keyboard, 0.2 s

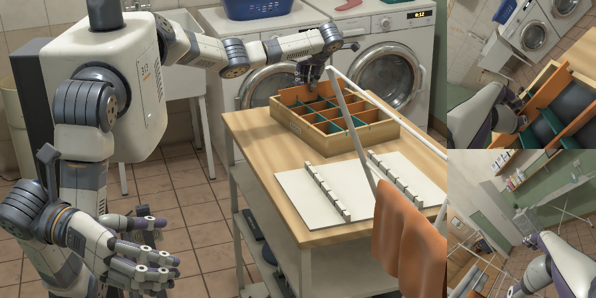R -123 502 735, 94 27 20, 22 -4 -97, 96, tips 15 -12 123, 21 106 124, 4 106 125, -13 107 122, -28 104 102. L 234 752 1954, -19 98 -4, 24 1 -97, 0, tips 15 -39 124, 22 -55 126, 4 -54 125, -13 -50 122, -28 -51 110. Base. Camera 851, -3 44 90, 100 8 0

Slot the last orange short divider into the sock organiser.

L> a1 f5 s1 l1
